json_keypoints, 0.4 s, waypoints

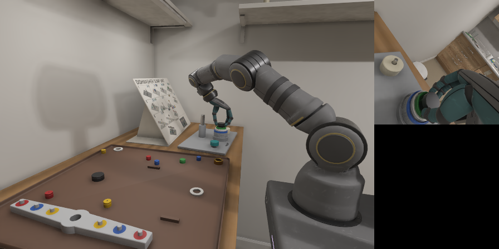R 349 -364 86, 0 0 -100, -98 -20 0, 26, tips 14 19 105, 21 58 106, 6 58 105. Base. Camera 260 514 283, 26 -94 -23, -96 -27 3
{"arm": {"points": [349.9, -363.9, 206.5, 372.1, -359.6, 86.4, 326.8, -368.9, 86.6], "thumb": [13.9, 19.3, 104.7], "index": [21.4, 57.9, 106.2], "middle": [5.9, 58.3, 105.4]}, "base": [0.0, 0.0, 0.000]}

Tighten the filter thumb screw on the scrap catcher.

{"arm": {"points": [351.3, -363.7, 206.0, 372.7, -348.7, 85.9, 329.5, -379.6, 86.1], "thumb": [13.9, 15.7, 104.7], "index": [21.3, 61.7, 106.2], "middle": [5.8, 62.6, 105.5]}, "base": [0.3, 0.0, 0.000]}
